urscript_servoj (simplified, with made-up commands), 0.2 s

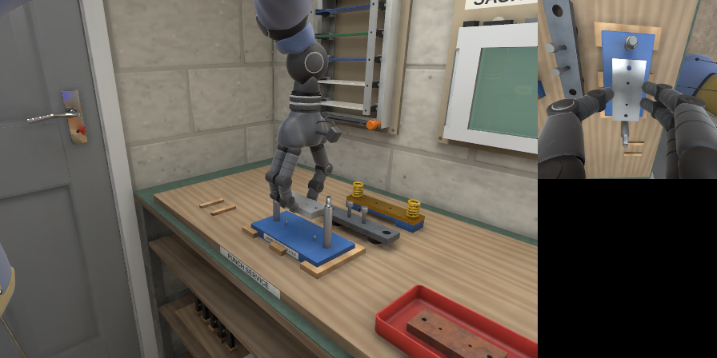R joints 124 10 -116 99 -67 32 -23, 722 72 887, -4 -1 -100, -94 -34 4, 44, tips 0 -34 176, 15 32 178, -15 33 178. Torso joints 466. Camera 450 -556 1170, 29 90 -34, 95 -32 -2
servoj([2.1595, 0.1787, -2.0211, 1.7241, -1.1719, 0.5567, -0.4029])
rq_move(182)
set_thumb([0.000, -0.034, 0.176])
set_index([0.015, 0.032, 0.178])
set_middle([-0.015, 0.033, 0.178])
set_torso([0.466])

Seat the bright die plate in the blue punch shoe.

servoj([2.1237, 0.1782, -2.0345, 1.7398, -1.1472, 0.5107, -0.3844])
rq_move(207)
set_thumb([0.000, -0.005, 0.166])
set_index([0.015, 0.011, 0.172])
set_middle([-0.015, 0.011, 0.171])
